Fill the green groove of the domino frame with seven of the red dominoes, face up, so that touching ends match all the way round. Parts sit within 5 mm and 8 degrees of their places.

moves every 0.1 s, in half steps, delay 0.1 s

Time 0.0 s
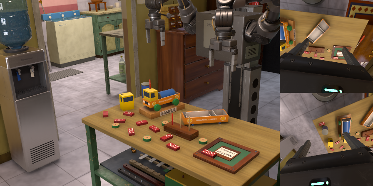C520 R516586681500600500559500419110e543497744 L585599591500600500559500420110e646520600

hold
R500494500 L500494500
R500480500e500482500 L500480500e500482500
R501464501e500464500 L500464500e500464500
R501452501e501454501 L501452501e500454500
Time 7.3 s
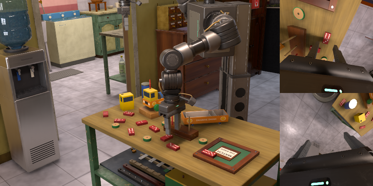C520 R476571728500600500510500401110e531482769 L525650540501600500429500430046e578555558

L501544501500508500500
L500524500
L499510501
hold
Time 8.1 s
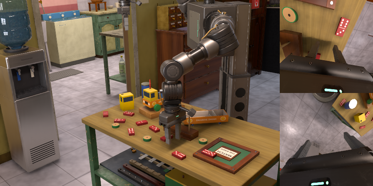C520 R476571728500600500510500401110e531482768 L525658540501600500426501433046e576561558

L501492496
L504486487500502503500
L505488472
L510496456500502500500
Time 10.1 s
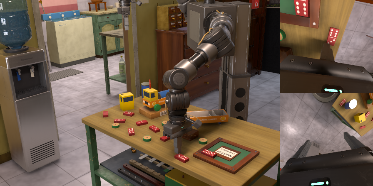C520 R476571729500600500510500401110e531482769 L528663525500600500423499436000e571564559

hold
L501510499501500499540
L501510499501500499540
L500510497500500500540
L501510499500500500530
hold
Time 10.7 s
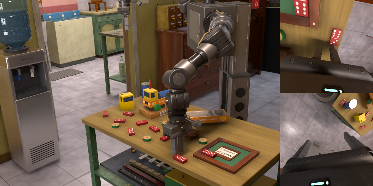C520 R476571729500600500510500401110e531482769 L528663525500600500423500436023e571564559

hold
hold
hold
L501504501
L501498501
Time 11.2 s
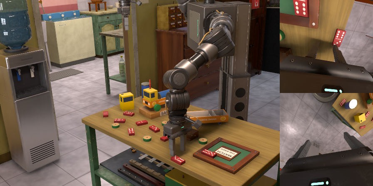C520 R476571729500600500510500401110e531482769 L528663525499600499423499436046e572564559

L501488501
L501476501
L501470501
L500472503e508500497
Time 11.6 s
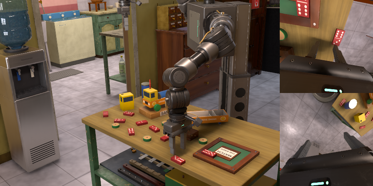C520 R475571728500600500510500401110e531482768 L529660525500600500423500436046e573563559

Le506502500
L501502499
L499506499
L500504500
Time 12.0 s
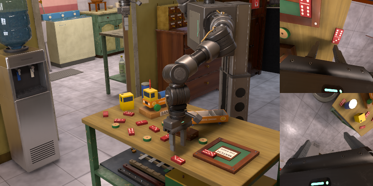C520 R476570728500600500510500401110e531482768 L529658525500600500423500436046e574563558

hold
hold
hold
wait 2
L499494493
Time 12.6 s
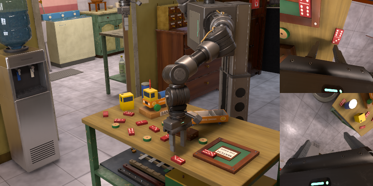C520 R476571728500600500510500401110e531482768 L529658525500600500423500436046e573563559

L498488482
L497494463
L494506449500498500500
L494520455
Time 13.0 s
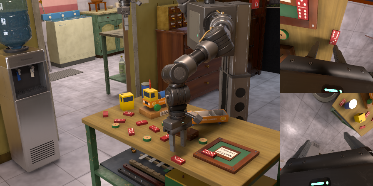C520 R476570728500600500510500401110e531482768 L528657521500600500423500436046e570563559

L497530472500500500500
L499528487
L500520497
L500512500
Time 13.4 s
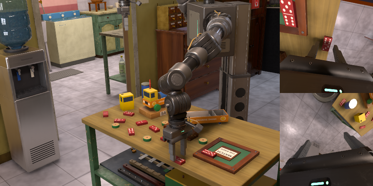C520 R475571728500600500510500401110e531482769 L527662514500600501423500436046e560570563

L501508499
hold
hold
L500500500500500500460
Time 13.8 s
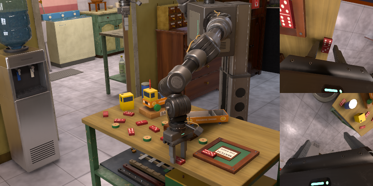C520 R476571728500600500510500401110e531482769 L527664514500600500423500436046e559572564

L501500501500500500460
L501500501500500500460
L500500500500500500472
hold
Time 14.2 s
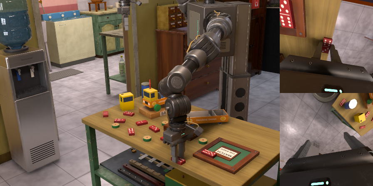C520 R476571728500600500510500401110e531482769 L527664514500600500423500436026e559572564

hold
hold
L501486501
L501472501500502500500
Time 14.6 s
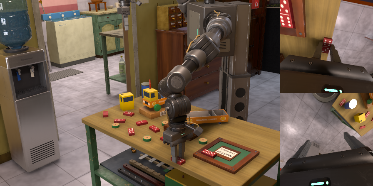C520 R476571728500600500510500401110e531482768 L527664514500600500423500436025e559572564

L501466501500510500500
L504468504500520500500
L513470507500530500500
L523472508500534500500
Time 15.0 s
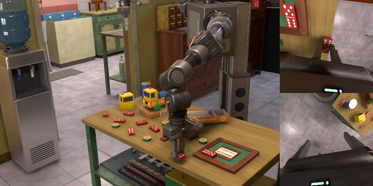C520 R476571728500600500510500401110e531482768 L528659514500600500420500440025e562567562

L528474511500538500500
L533478515500538500500
L535484515500538500500
L535488515500538500500
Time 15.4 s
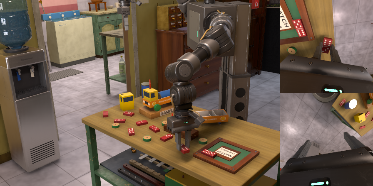C520 R476571728500600500510500401110e531482768 L533653516500600500406500466025e573561559

L535490515500538500500
L537492517501536499500
L538494515501536499500
L537496517500538500500
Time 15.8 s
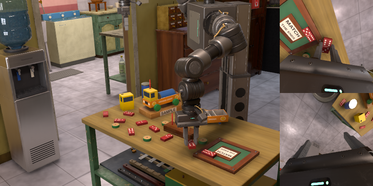C520 R476571728500600500510500401110e531482768 L541651520500600500400500493025e585560556

L537496517500538500500
L537496517500536500500
L535498515500536500500
L538500515500538500500
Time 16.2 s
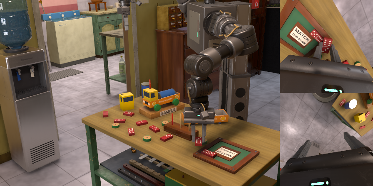C520 R476571728500600500510500401110e531482768 L549650523500600500402500521025e596562556

L538502515500538500500
L537502517500538500500
L535506515501536499500e537502503
L534512514501536499500e533494504
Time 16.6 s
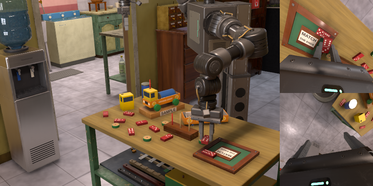C520 R476571728500600500510500401110e531482768 L556650526500600499410500544025e606565556

L526518511500534500500e524498504
L516522507500528500500e516502504
L507522504501520501500
L504518501500514500500
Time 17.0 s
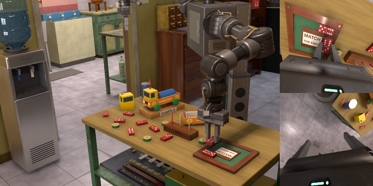C520 R476570728500600500510500401110e531482768 L562653529500600500425500566025e611564557

L501512501
L501508501500502500500
L500504500
hold
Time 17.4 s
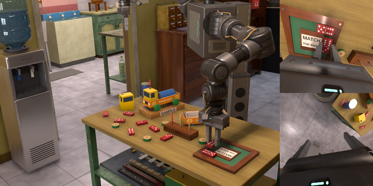C520 R475571728500600500510500401110e531482768 L563657529500600500431500572025e611565557

hold
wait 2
L499506501
L497514503
L499518501
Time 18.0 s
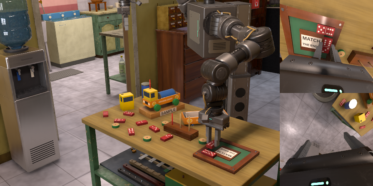C520 R476571728500600500510500401110e531482768 L563658529500600500431500572025e611565557

L499516499
L499514499
L499510499
hold
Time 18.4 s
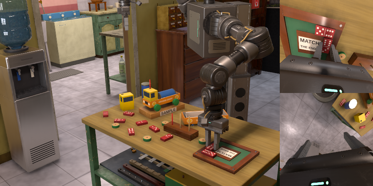C520 R476571728500600500510500401110e531482768 L562662529500600500431500572025e609565557

hold
hold
L500500500500500500521
hold
hold
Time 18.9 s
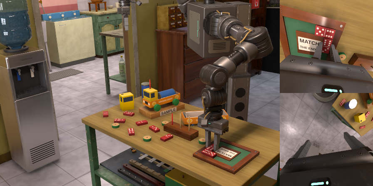C520 R476571728500600500510500401110e531482768 L562662529500600500431500572029e609565557

hold
hold
hold
L500486500
L496472501
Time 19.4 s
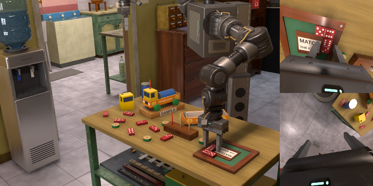C520 R476571728500600500510500401110e531482768 L562662529500600500431500572046e609565557

L477464509500506500500
L456460519500512500488
L431460533500518500500
L414464544500520500500
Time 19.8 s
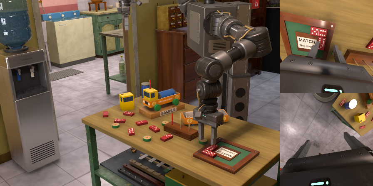C520 R476570728500600500510500401110e531482768 L556654531500600500435500576046e608564557

L411468556500522500500
L416468563500522500500
L425466570500522500500
Re500498500 L431466578500522500500e445480502
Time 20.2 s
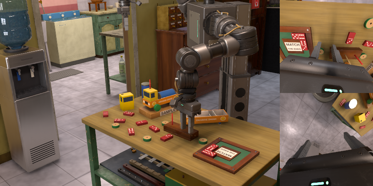C520 R475571728500600500510500401110e531482768 L538647543500600500448500586034e596562556

L441466585501522499500
L448464589500522500500
L461466594500522500500
Re499500501 L470466599500522500500e456470507
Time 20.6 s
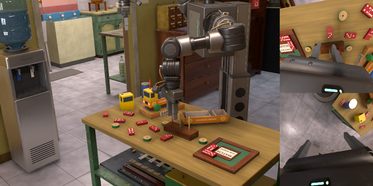C520 R475571728500600500510500401110e531482768 L526640562500600499463501593034e585558556

L477466601501522499500e453458510
L482466603501522499500e451458513
L489470605503522500500e455462514
L492472605503524500500e449454520
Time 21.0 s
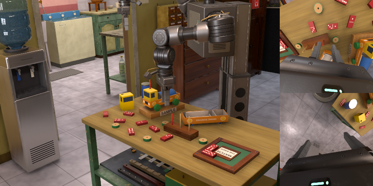C520 R476570728500600500510500401110e531482768 L521632584500600499479501598034e575551559

L496474606501524499500e442452524
L498476607501522499500
L499478609501522499500
L499478609503524500500
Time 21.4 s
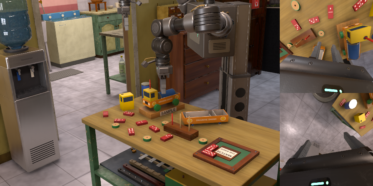C520 R476571728500600500510500401110e531482768 L520627606500600499496501600034e562542564

L499482609503524500500
L499484612501524499500e413462563
L498488610501524499500e411462573
L495490610501524499500e413468583
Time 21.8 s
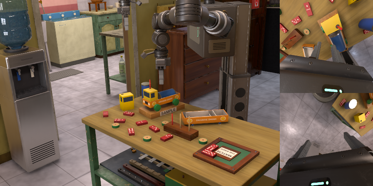C520 R476570728500600500510500401110e531482768 L520624626500600499512501599034e545534575

L492494610500524497500e411476592
L491496609500524494500e417482601
L488500609499524490500e420488609
L484506608497524489500e427496614
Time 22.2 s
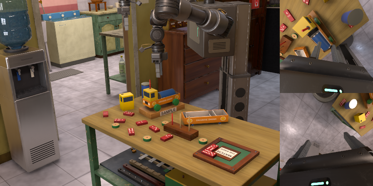C520 R476571728500600500510500401110e531482768 L519622652503600498531501595034e526528595

L478510605496524487500e434504618
L475516602496524487500e444512619
L470524599494524486500e451518623
L465532592493524487500
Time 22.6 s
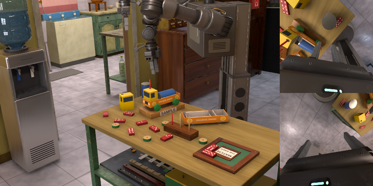C520 R475571728500600500510500401110e531482768 L514624672511599494546500589034e512529621

L461544585493526487500
L459558575493526490500
L464576557493524493500
L471586538493524493500
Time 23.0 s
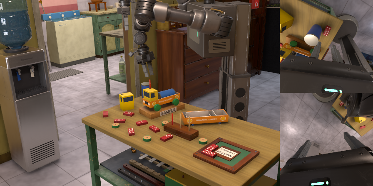C520 R475571728500600500510500401110e531482768 L506636692519597484564500577034e504536648

L483588517496522496500
L494582500499520499500
L501564490500514500500
L504542490499508501500
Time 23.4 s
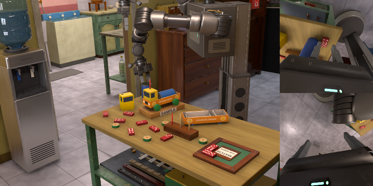C520 R475571728500600500510500401110e531482769 L503653695520595478575500566034e502550662

L504524493
L503512497
hold
hold
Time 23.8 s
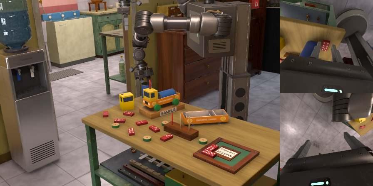C520 R476571728500600500510500401110e531482769 L504658694519595477576500565034e502554663

L499500499
hold
hold
hold
L504510496
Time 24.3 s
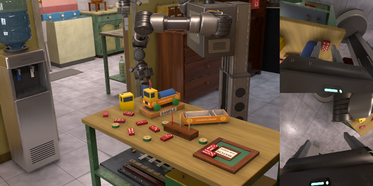C520 R476571728500600500510500401110e531482769 L503658694519596477576500565034e502554663

L508518491500502500500
L510522490
L507522490
L506516491
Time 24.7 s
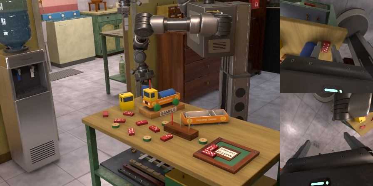C520 R476571728500600500510500401110e531482769 L505662693519595477577500564034e502557662

L504510496500500500466
hold
hold
L500502500
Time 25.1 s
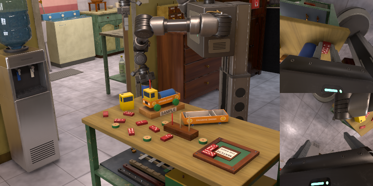C520 R476571728500600500510500401110e531482769 L505664692519595477577500564025e502559661

hold
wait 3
L497488503
L496472507501498499500
L494454509500490500500
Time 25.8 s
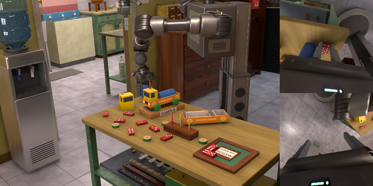C520 R476571728500600500510500401110e531482769 L505664692519595477577500564025e502558661

L493438507500480500500
L497422503500470500500
L503412491500464500500e505436460
L513410476500462500500e511424449
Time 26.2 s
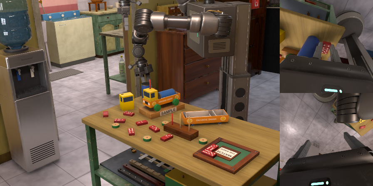C520 R476571728500600500510500401110e531482769 L504650693522596480567500574025e502550657

L521416465501462499500
L527426450500462497500
L531434438499462499500
L532444428499462499500
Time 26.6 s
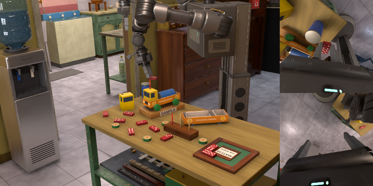C520 R476571728500600500510500401110e531482769 L508633686526596487544500590025e505536643

L532454425501464499500
L532462419501462499500
L531468415499462499500e547482392
L529476414499462499500e555486396
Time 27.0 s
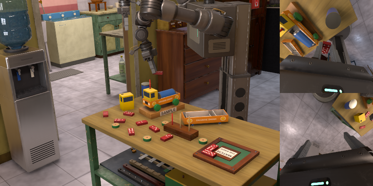C520 R475571728500600500510500401110e531482769 L514622670529596496517499599025e512531619

L526480414499462499500e562492398
L523486411499464499500
L521488408500464500500e576492409
L519494407500462500500e583488413
